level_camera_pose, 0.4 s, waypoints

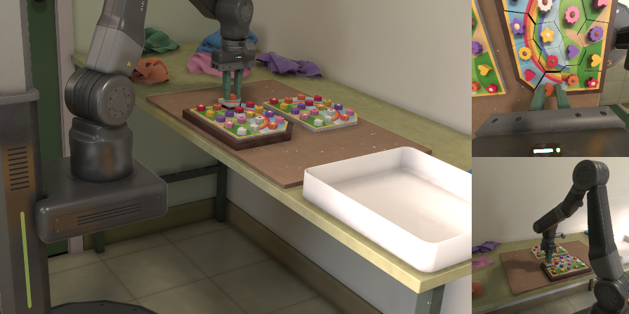R 13 560 1803, 0 100 0, -85 -1 -53, 21. Base. Camera 632, 2 38 92, 100 -4 0
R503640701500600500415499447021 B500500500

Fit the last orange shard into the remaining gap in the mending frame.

R503644701500600500415499447012
